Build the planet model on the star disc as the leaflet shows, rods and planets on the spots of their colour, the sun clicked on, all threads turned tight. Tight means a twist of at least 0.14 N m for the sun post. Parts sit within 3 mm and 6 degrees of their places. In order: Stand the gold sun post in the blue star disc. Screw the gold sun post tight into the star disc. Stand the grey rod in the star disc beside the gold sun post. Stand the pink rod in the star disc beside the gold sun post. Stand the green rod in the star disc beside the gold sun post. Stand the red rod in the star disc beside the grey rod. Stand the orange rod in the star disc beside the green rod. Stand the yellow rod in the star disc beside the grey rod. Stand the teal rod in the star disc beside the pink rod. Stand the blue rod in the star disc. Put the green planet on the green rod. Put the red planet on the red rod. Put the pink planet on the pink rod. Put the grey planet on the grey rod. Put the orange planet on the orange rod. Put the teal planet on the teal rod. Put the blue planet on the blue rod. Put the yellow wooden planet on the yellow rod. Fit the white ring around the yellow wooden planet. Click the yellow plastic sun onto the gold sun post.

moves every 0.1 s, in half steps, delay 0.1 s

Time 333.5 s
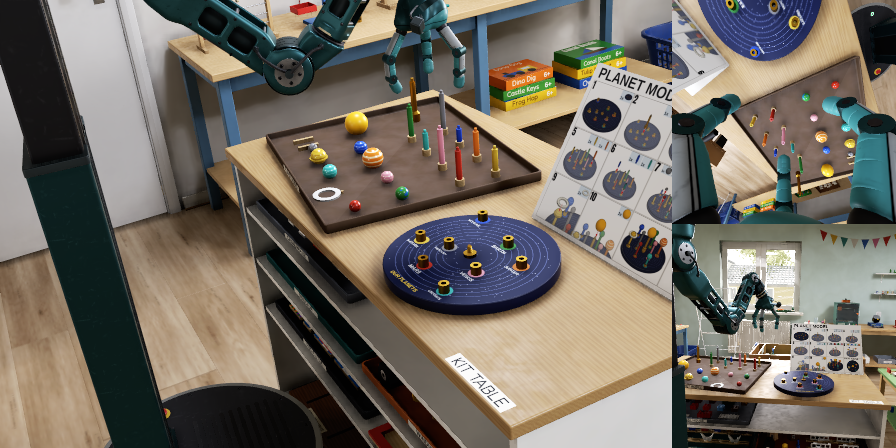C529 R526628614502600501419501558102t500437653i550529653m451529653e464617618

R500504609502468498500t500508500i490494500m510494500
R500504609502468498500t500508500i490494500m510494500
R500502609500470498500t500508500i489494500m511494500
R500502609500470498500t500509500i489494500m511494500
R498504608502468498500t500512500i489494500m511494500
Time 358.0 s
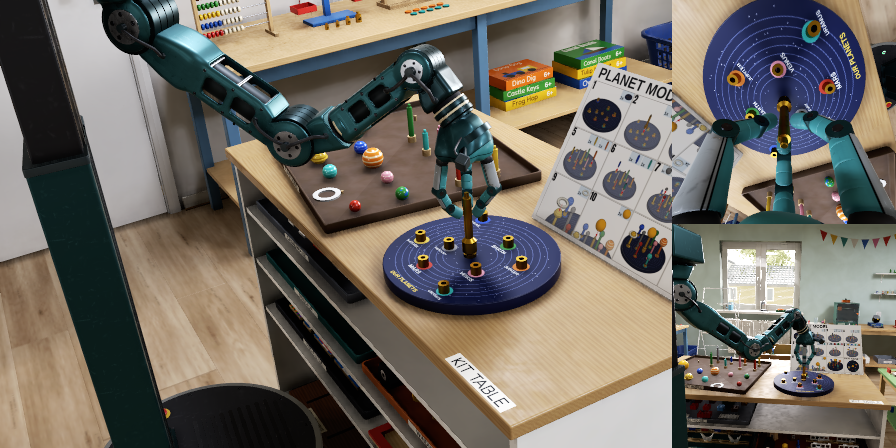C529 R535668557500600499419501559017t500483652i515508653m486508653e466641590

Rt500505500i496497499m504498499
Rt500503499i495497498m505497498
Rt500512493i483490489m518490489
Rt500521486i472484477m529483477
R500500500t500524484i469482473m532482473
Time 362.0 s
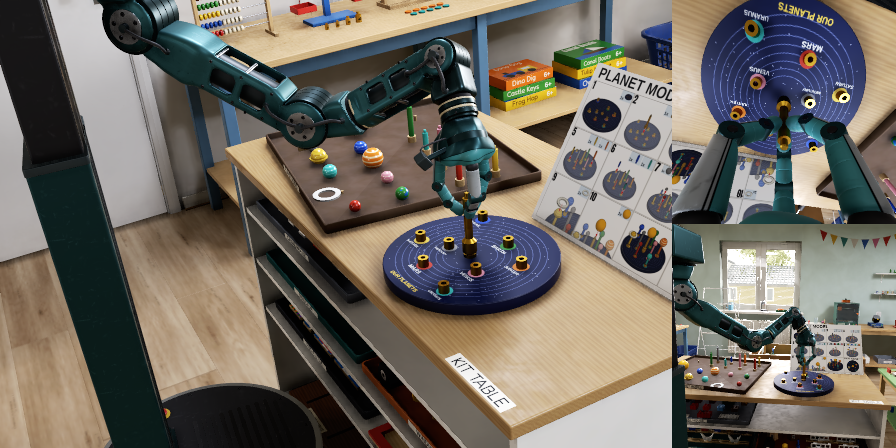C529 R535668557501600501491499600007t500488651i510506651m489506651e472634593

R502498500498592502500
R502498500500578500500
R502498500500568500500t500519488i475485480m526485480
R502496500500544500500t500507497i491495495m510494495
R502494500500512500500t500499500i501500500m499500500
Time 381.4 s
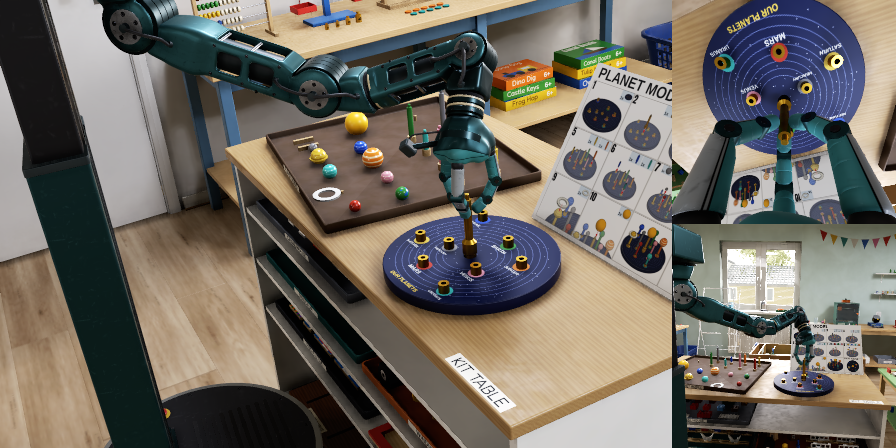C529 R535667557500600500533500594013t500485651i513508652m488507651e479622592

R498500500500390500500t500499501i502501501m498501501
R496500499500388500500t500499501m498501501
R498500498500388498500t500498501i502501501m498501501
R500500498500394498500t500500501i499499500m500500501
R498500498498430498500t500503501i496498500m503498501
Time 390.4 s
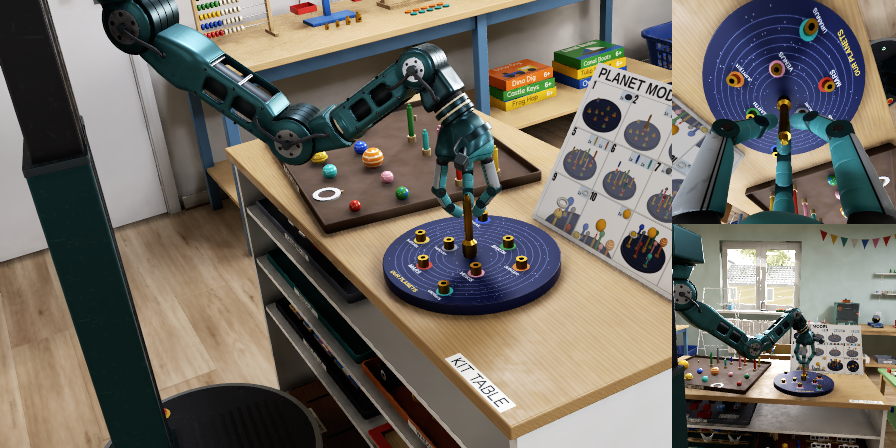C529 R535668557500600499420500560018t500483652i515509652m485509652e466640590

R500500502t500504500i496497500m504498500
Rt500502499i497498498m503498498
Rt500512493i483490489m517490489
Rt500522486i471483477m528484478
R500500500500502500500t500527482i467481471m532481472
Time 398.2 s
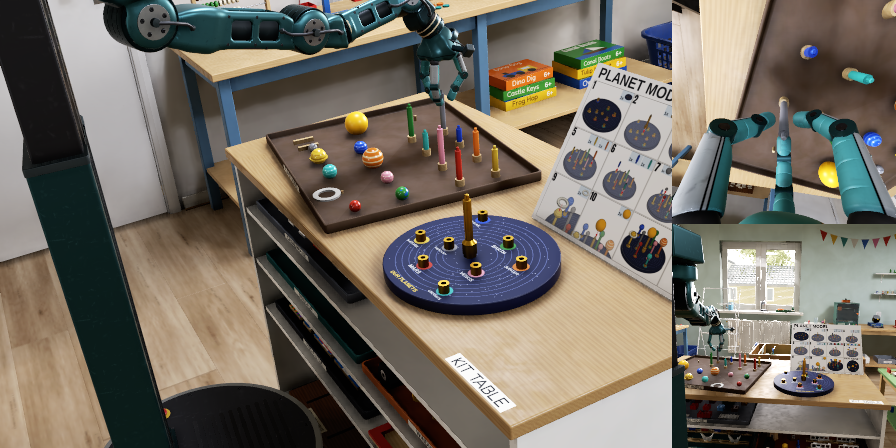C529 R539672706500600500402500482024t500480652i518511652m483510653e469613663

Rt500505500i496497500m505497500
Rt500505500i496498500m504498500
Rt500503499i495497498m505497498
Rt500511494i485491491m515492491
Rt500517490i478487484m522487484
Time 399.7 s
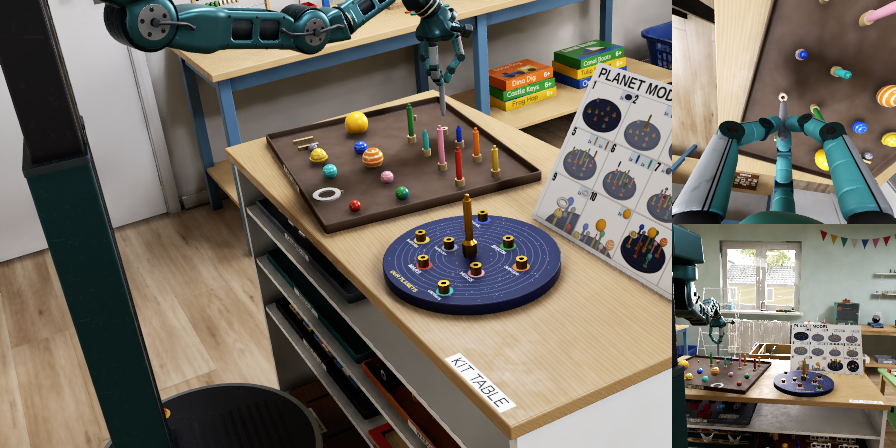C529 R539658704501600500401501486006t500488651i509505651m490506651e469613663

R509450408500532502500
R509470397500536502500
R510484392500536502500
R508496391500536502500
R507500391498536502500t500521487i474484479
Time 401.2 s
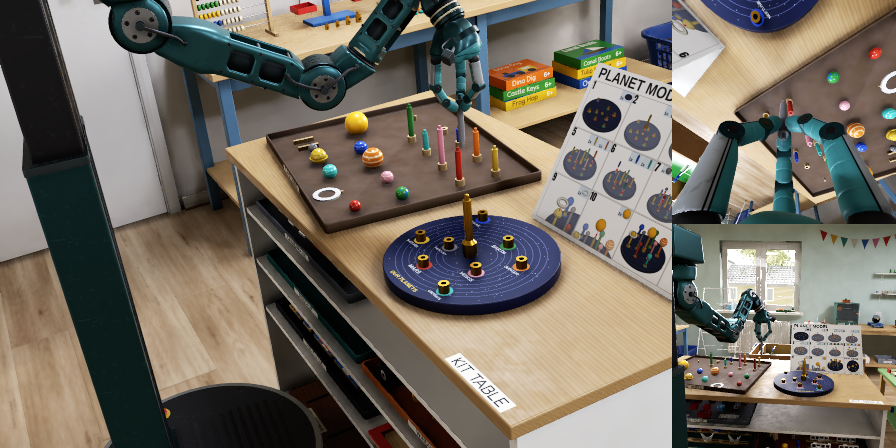C529 R541648623500600501431500573006t500488651i509505651m490506651e477630626

R479504393500536502500
R479504393500536502500
R477506394500536500500
R475506394498536500500
R475508396498536502500i473484478m526484479
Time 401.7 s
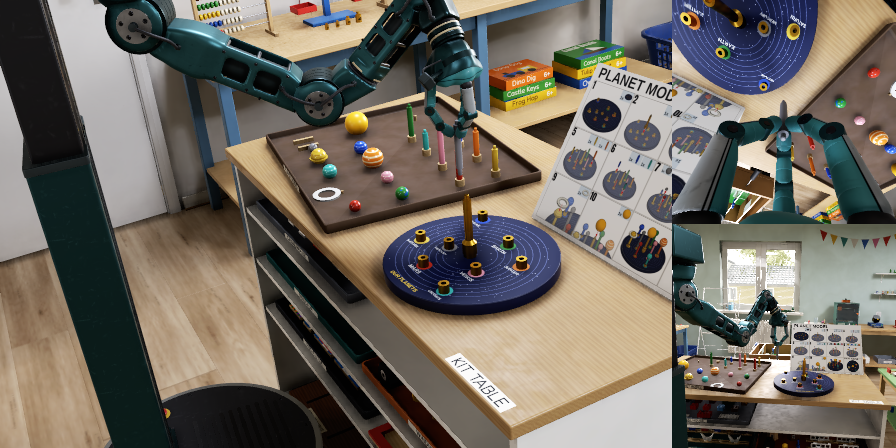C529 R535649594501600501459499591006t500488651i509505651m490506651e476632612

R474514400500536502500i473484478m526484479
R475520410500532500500i473484478m526484480
R480524428500524500500i473484478m526484480
R487524456498516500500i473484478m526483480
R494522480498508500500i473484478m526484480
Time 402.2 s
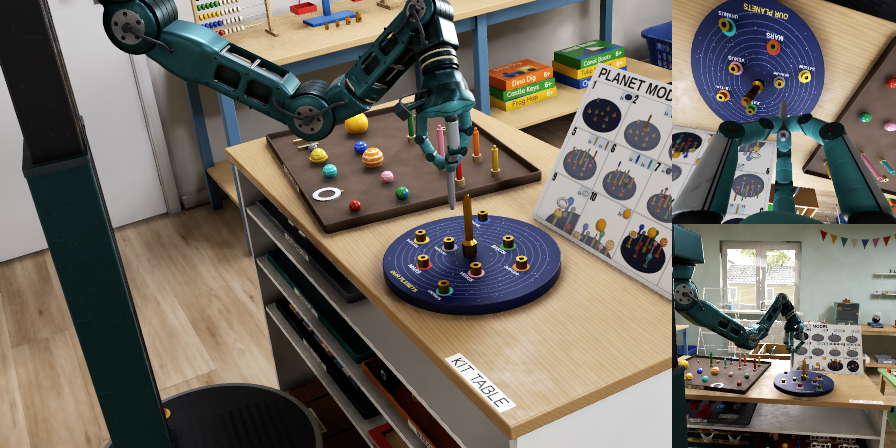C529 R529653569500600501488499599006t500488651i509505651m490506651e474633598

R497512493i473484478m525484480
Ri473484478m525484480
R500500500i473484478m525484480
Ri473484478m525484480
Rm525484480
Ri473484478m525483480
Ri473484478m525483480
R500500500500502500500i473484478m525483480
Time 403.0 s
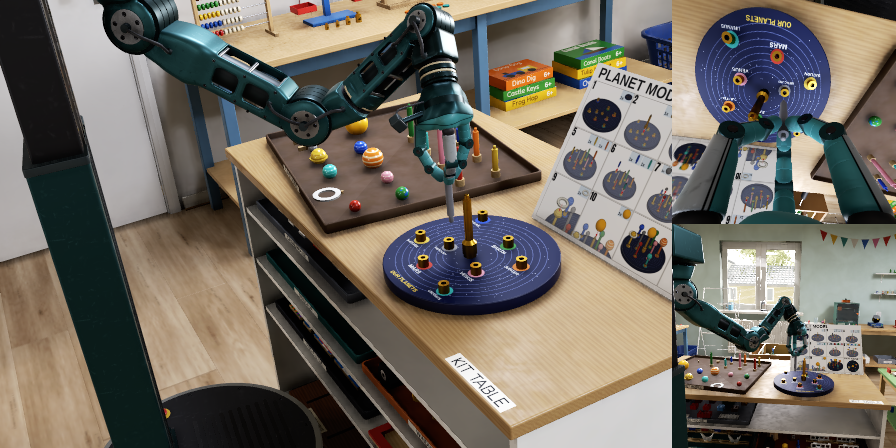C529 R528656567501600500491500600006t500488651i509505651m490506651e473635597

Ri474484478m525483480
R500500500i474484478m525483480
R496512501i474484479m525483480
R490526500i473483479m525483480
R490534498i473483478m525483479
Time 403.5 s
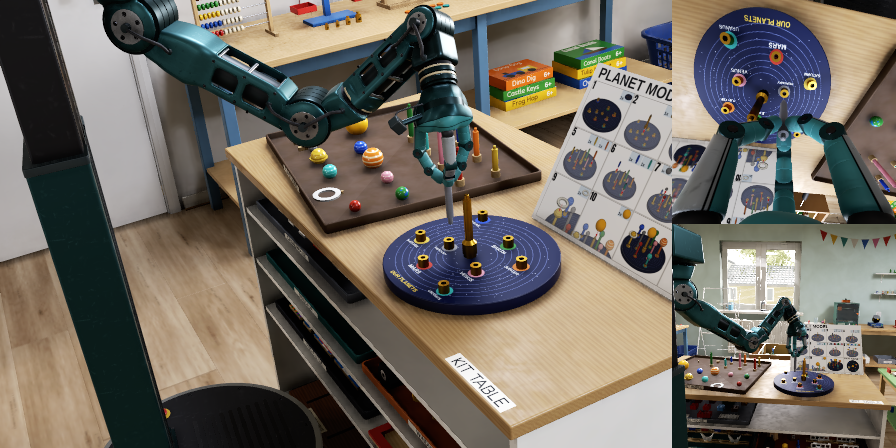C529 R528658567500600500492500600006t500488651i509505651m490506651e473635597

R495532497i473483478m525483480
R496526499i473483478m525483480
R498518502i474483478m525483480
R500514502i474483478m525483480
R500514500i474483478m525483480
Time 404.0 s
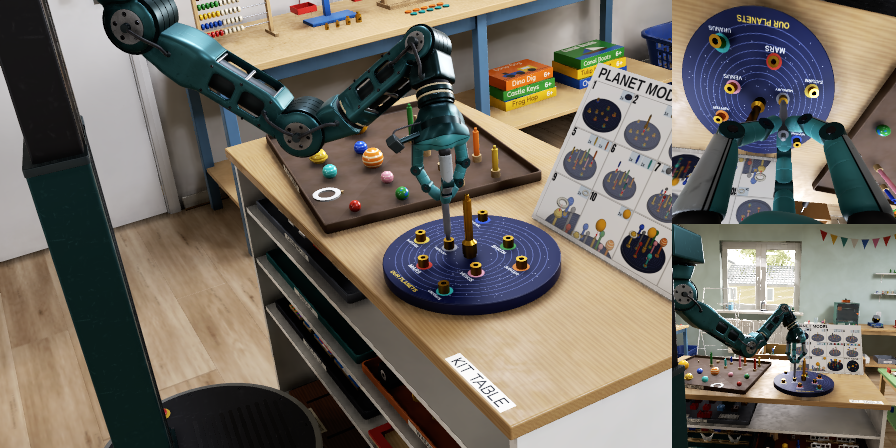C529 R526665566501600500492500600006t500488651i509505651m490506651e469640598

R500512500i474483478m525483480
R500512500i474483478m525483480
Ri474483478m525483480
Ri474483478m525483480
R500500500i474483478m525483480
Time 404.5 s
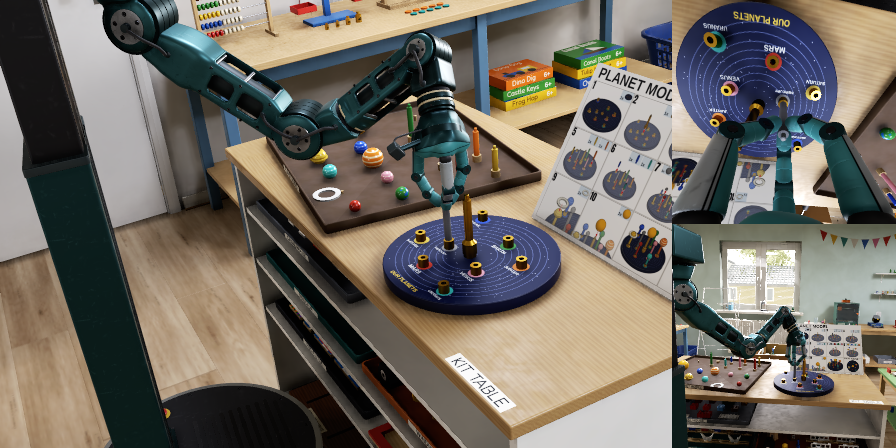C529 R526668566501600500492500600006t500488651i509505651m490506651e468641598

Ri474483478m525483480
Rt500517490i478486484m520486485
Rt500507497i491494495m508494495
Rt500499500i501500500m499500500
Rt500499500
Rt500498500i501501500m499501500
Rt500498499i501501499m499501499
Rt500497499i503501499m497502499
hold
Rt500499501i503502501m497502501
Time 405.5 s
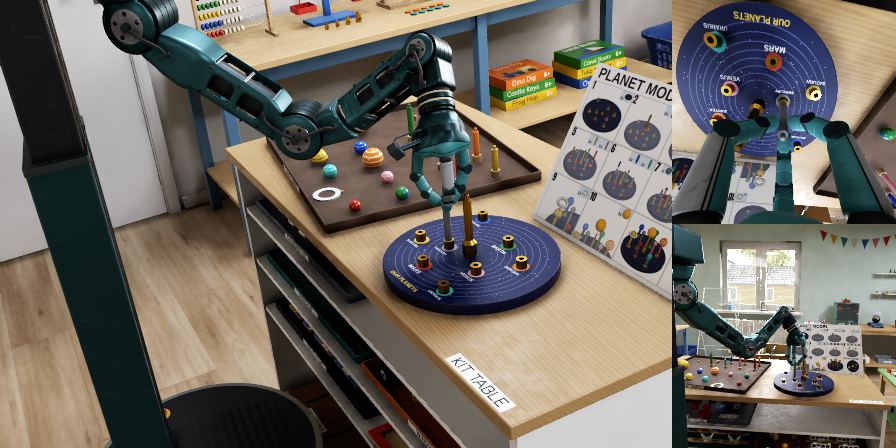C529 R526668566501600500492500600014t500484651i512507651m487508651e468641598

R500490500t500499501i503502501
R500476502t500498501m498501501
R502458502500498500500i502501501
R500446508500494502500t500497501i503502501m497502501
R502454529500486500500
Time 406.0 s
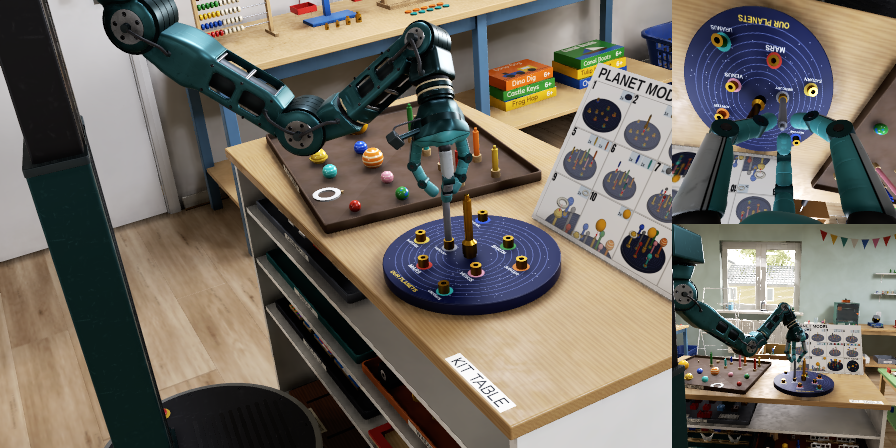C529 R527661567501600500491500600021t500481652i516509652m484509652e470639598

R504468556500478500500t500498500i502501500m498501500
R505486577500470500500
R506498590500466500500
R507506594502464500500
R507508594502464502500
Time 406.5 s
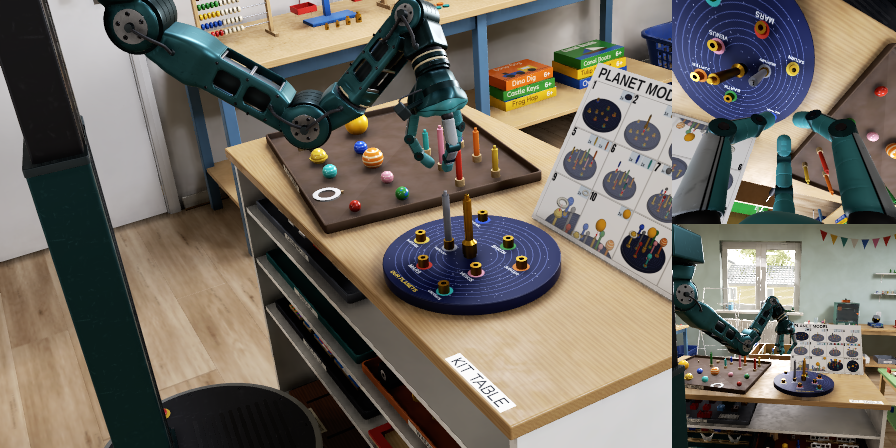C529 R528656584501600500467500594025t500479652i518510652m482511652e471640605

R508510592500464500500
R508510592500462500500
R505510594500462500500
R507510594500464500500
R507510594502464500500
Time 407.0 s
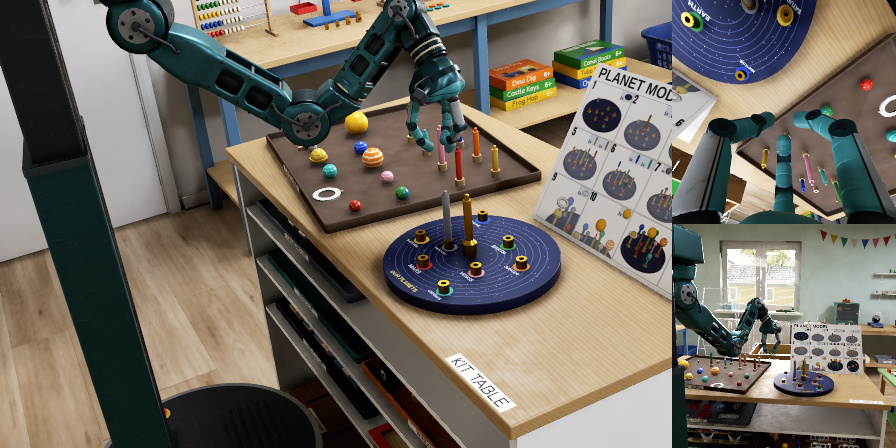C529 R530658609500600499437501578026t500479652i518511652m482511652e469643618

R507510594502464500500
R506510592500464500500
R506512592500464498500
R507510594502462498500
R507510594502464500500
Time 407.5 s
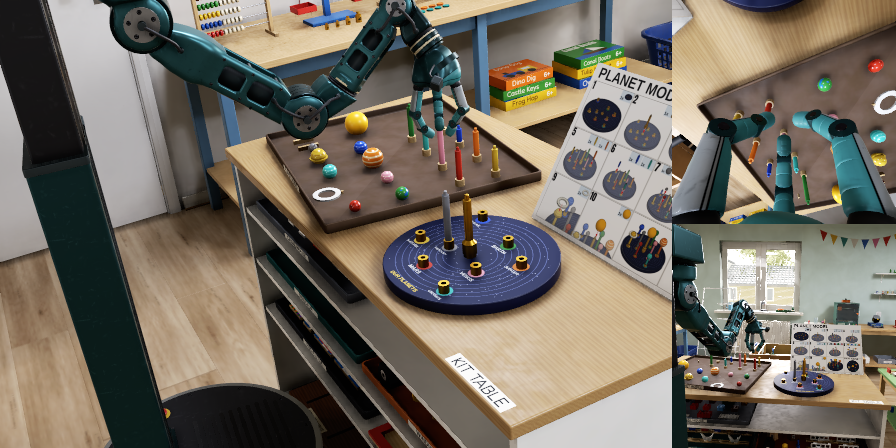C529 R531661634500600500415500553026t500479652i518511652m482511652e466644629

R506508590500466500500
R506510581500468500500
R504506564502474498500
R504504546502482498500
R502502525500490498500
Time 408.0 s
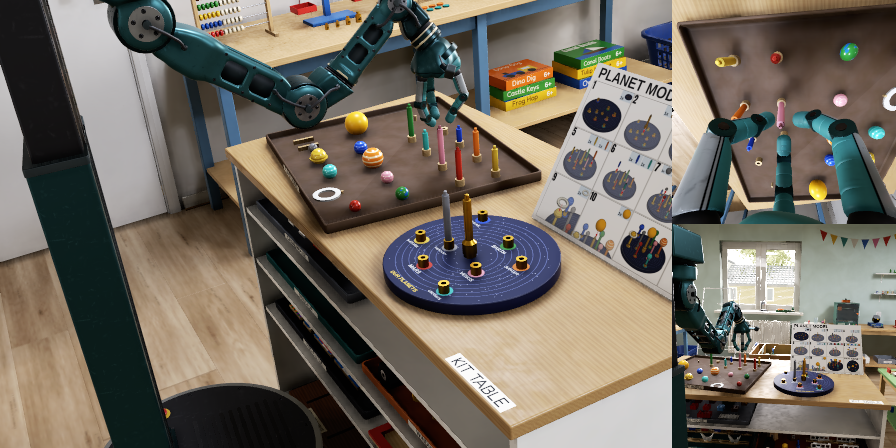C529 R533664655500600500404500527026t500479652i518511652m482511652e465642638

R501502515500494500500
hold
hold
hold
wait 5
R500522500
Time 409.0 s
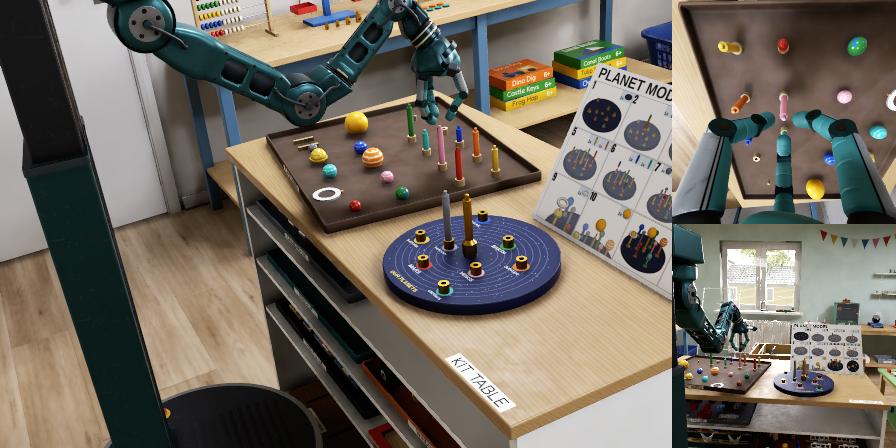C529 R533664657500600500403500524026t500479652i518511652m482511652e465642640

R500542500
R500548500
R500540500
R500524500
R500508500
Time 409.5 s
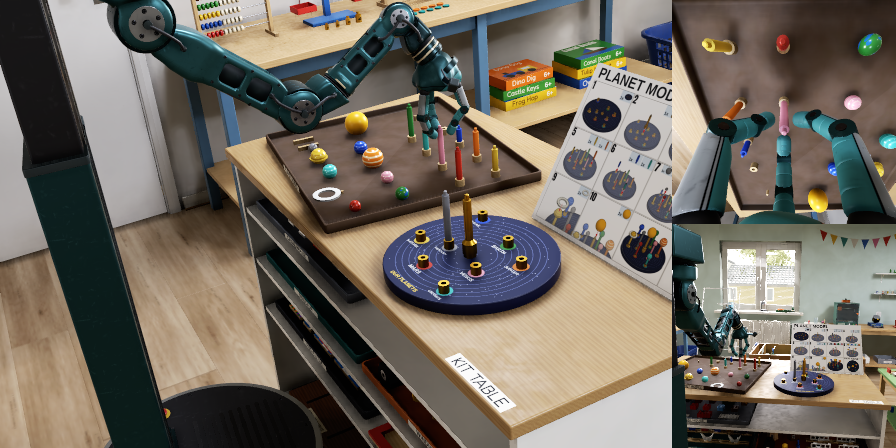C529 R533673657500600500403500524026t500479652i518511652m482511652e462645639

hold
Rt500502500i498499500m502499500
Rt500508500i496498500m507496500
Rt500510500i496498500m508495500
Rt500505500i496497500m504498500
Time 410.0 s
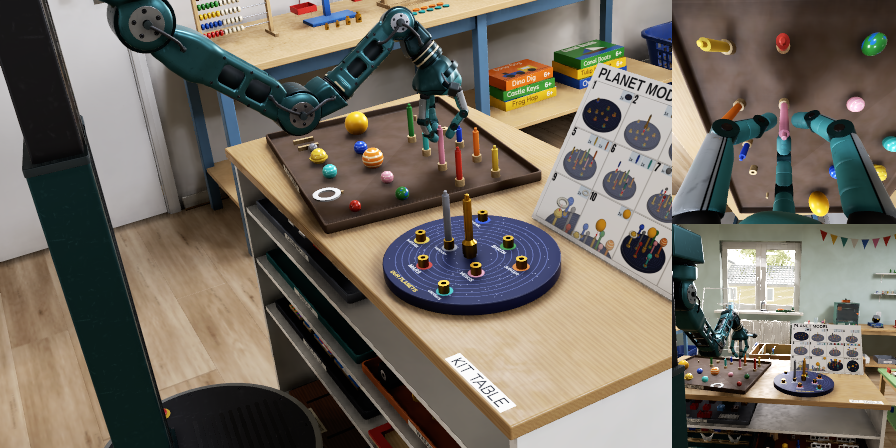C529 R533674657500600500403500524018t500484652i516509653m485509653e462645639

Rt500503500i496497500m504498500
Ri496497500
Rt500506497i493496496m508496496
Rt500515491i481489487m519489486
Rt500521488i475485481m526485480
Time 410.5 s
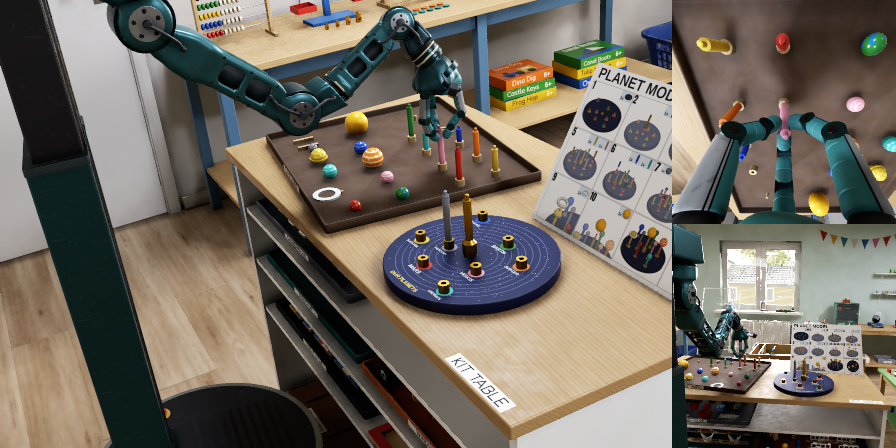C529 R533674657500600500403500524008t500489652i512507652m490506652e462645639

R500494500t500517490i478487484m522487484
R500488500t500517490m522487484
R500482500
R500476500
R499464494
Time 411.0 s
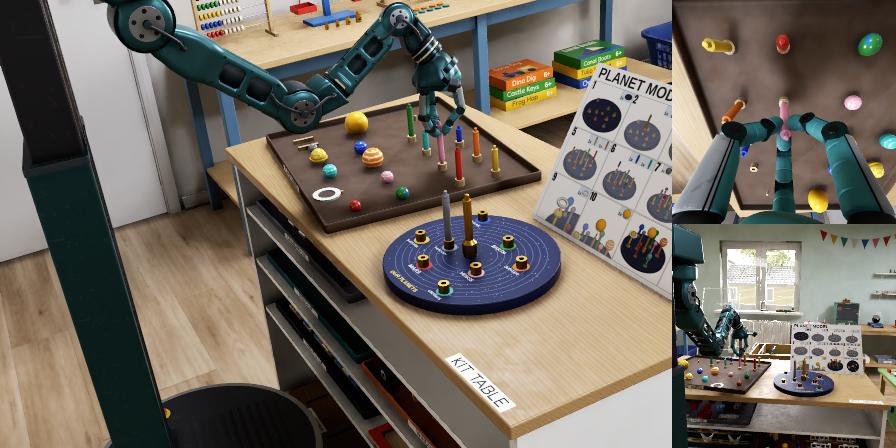C529 R533671657500600500403500524006t500490651i511507652m491505651e462645639

R501450480500504500500
R501446451500510500500
R503446425500514500500
R503452406502516502500
R502458400502518502500
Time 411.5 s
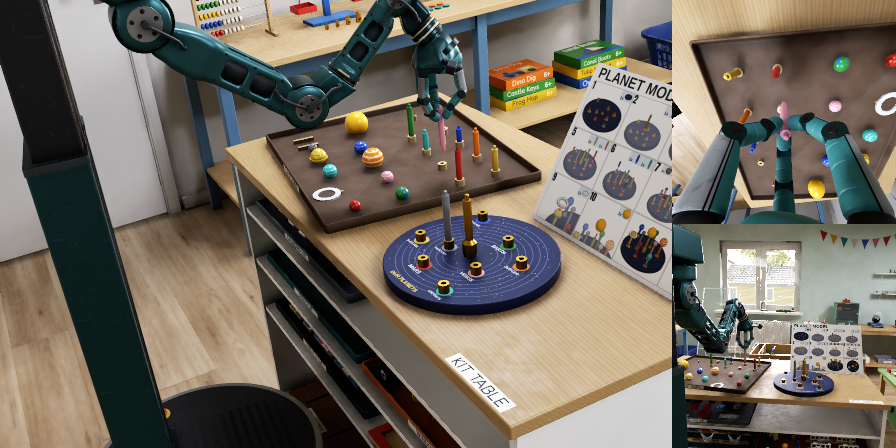C529 R534658646501600500405501531006t500490651i511507652m491505651e466642636

R503462396500518500500
R503462396498518500500
R501464396500520502500
R501464396500520502500
R503464396500518500500
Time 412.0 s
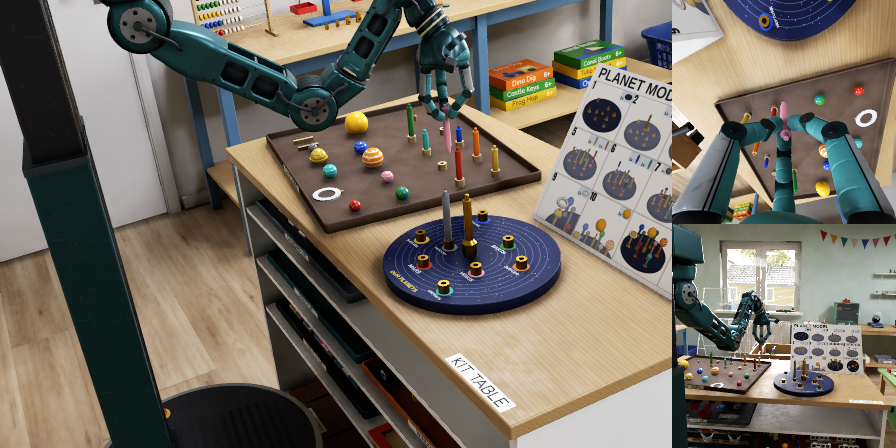C529 R534648618500600501412499547006t500490651i511507652m491505651e472638623

R503466398498518500500
R503466396498518500500
R503464396500520502500
R503464396500520500500
R501464396498518500500
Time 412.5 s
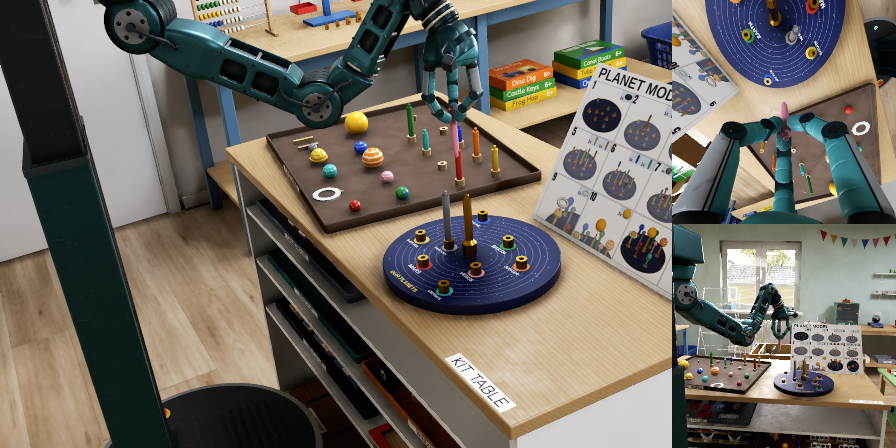C529 R535639590499600501421499562006t500490651i511507652m491505651e477631607

R501466396498518500500
R503466396500518500500
R503474396500520500500m522488485
R501486396500520500500
R502514400498518500500
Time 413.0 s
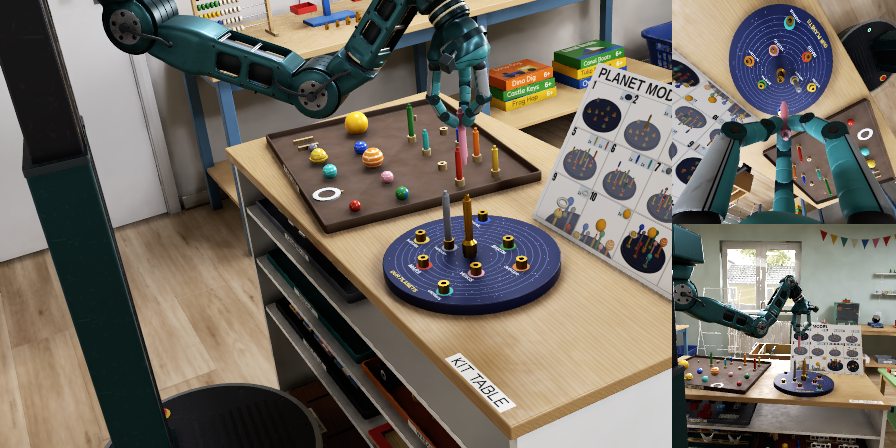C529 R536631563499600501433499574006t500490651i511507652m491505651e479620591

R502542412498516500500
R503574435498514500500
R502592457498510498500
R501590480498506498500
R500572492500506500500
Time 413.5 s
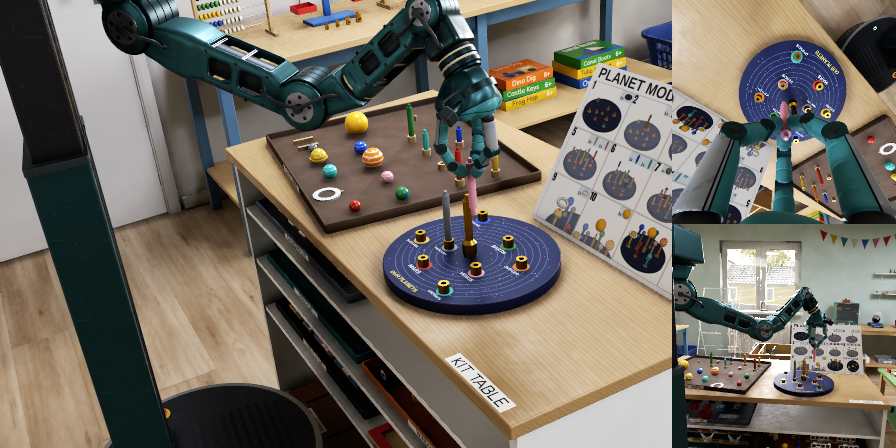C529 R536647544500600501443499582006t500490651i511507652m491505651e475622582

R500554498
R500542500
R500524500m522489485
hold
hold
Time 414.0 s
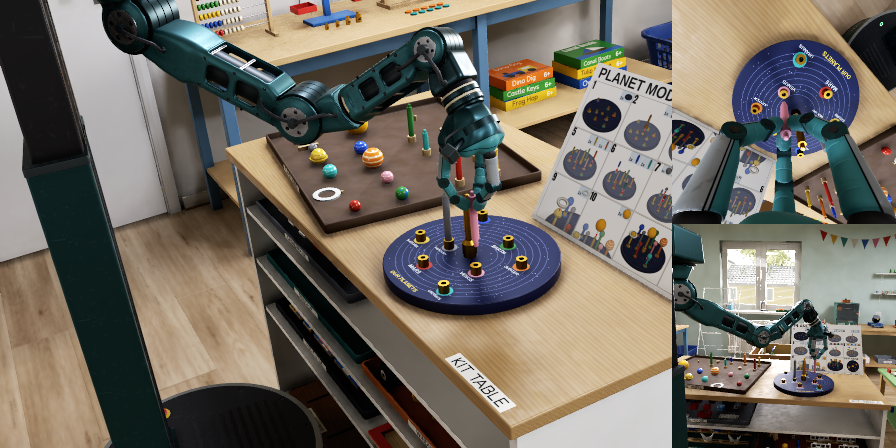C529 R536658544499600501444499583006t500490651i511507652m491505651e472628583

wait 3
Rm522489485
Rm522489485
Rm522489485
R498508500m522489485
R497522495m522489485
R497532495m522489485
R499534496m522489485
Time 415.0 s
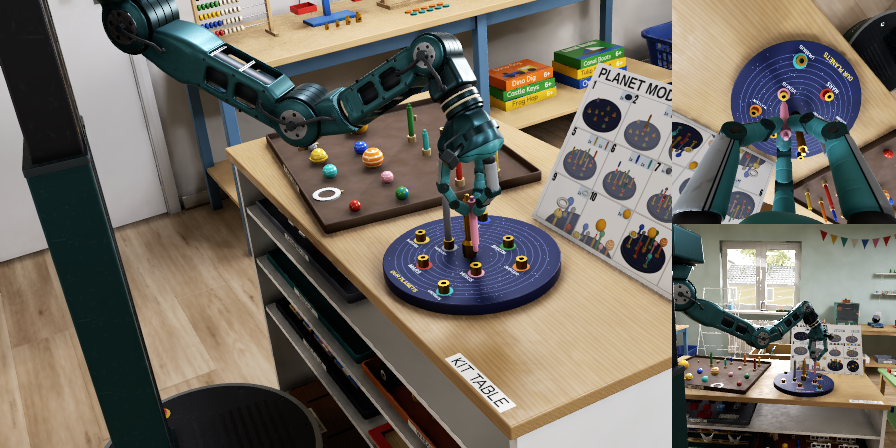C529 R536661543499600501444499583006t500490651i511507652m491505651e472629583

R498530498m522489485
R498522498m522489485
R500516500m522489485
R500512500m522489485
R500512500m522489485
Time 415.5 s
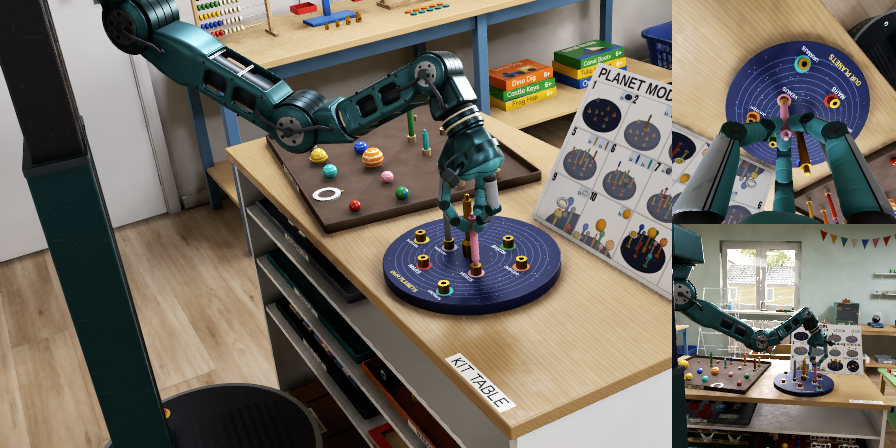C529 R536668543499600501444499583006t500490651i511507652m491505651e470632583

R500512500m522489485
R500512500m522489485
Rm522489485
Rm522489485
Rm522489485
